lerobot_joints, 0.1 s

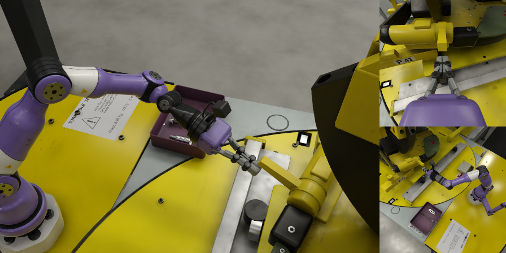R joints -3 34 91 56 1 31, 450 -196 207, 47 -81 -34, -86 -51 1, 0. Camera 149 -560 850, 28 60 -75, 90 -44 -2
{"j1.pos": -2.7, "j2.pos": 34.5, "j3.pos": 91.3, "j4.pos": 56.4, "j5.pos": 1.3, "j6.pos": 30.8, "grip.pos": 0}

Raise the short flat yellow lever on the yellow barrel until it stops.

{"j1.pos": -1.8, "j2.pos": 35.1, "j3.pos": 89.9, "j4.pos": 56.2, "j5.pos": 0.9, "j6.pos": 30.1, "grip.pos": 0}
